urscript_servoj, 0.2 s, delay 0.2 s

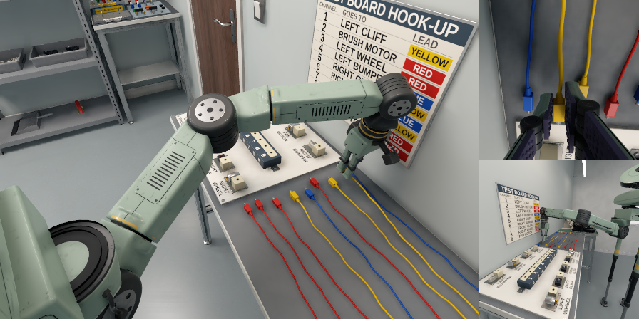R joints -25 108 94 66 82 100 61, 856 -48 57, 4 21 -98, -98 19 0, 12. Torso joints 585. Base. Camera 292 -301 593, 46 59 -66, 77 -64 -4
servoj([-0.4277, 1.8897, 1.6476, 1.1444, 1.4394, 1.7388, 1.0643])
rq_move(230)
set_torso([0.585])
set_base([0.000, 0.000, 0.0000])

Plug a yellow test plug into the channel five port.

servoj([-0.3884, 1.9777, 1.5835, 0.8856, 1.3255, 1.8814, 0.8944])
rq_move(255)
set_base([0.000, 0.000, 0.0001])
